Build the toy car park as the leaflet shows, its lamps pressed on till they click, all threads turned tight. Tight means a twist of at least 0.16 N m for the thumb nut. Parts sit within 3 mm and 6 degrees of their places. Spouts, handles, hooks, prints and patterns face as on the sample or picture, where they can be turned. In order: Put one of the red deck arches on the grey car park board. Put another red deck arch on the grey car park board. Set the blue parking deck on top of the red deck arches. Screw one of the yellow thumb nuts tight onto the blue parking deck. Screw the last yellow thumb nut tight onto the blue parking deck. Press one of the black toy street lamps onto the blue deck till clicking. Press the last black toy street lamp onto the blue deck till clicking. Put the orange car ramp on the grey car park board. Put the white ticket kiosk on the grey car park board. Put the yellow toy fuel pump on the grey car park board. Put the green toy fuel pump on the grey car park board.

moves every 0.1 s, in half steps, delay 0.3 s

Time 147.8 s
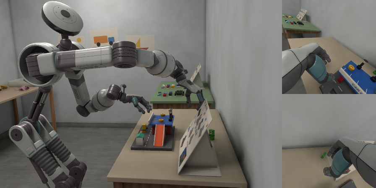C511 R574602657506600506565501424048t521524653i530592654m506593654e476518593 L501618712559567455439500420050t521477653i530407655m506407654e382628793

R563548442e500592540 L538482604504536502500
R534564434e494588498 L538482606504538502500
R506568434e490570461 L538482604504538502500e502332598
R487560447e489550447 L538480600504536500500e502370564
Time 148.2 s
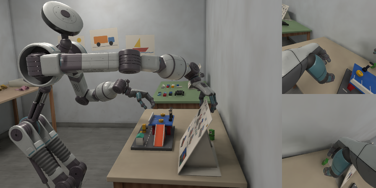C511 R592607653500600500555501416048t521524653i530592654m506593654e480530616 L507615729545569443422500438050t521477653i530407655m506407654e376607817

R482548461e491532451 L534482596504534500500e506400542
R487534477e494518468 L533484590504532500500e518398537
R493518490 L531486582504530502500e528402532
L530488574504528502500e531428520
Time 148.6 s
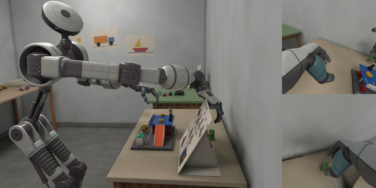C511 R596619642500600500554500416048t521524653i530592654m506593654e479545612 L513612750527572436408500461050t521477653i530407655m506407654e377575837

L524488562502524500500e523460509
L517490549502518500500e516486503
L510494531502512500500e510498501
L505496514
